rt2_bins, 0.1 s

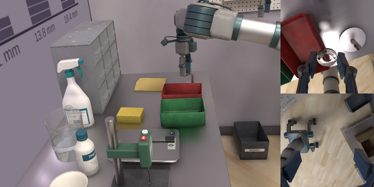R 375 -410 245, 0 0 -100, 0 -100 0, 96. L 545 81 111, -1 0 -100, 4 -100 0, 39. Base. Camera 0 1061 574, 57 -69 -44, -80 -59 -10

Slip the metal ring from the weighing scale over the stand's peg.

0 128 128 128 128 128 128 0 130 113 128 127 128 126 176 128 128 128
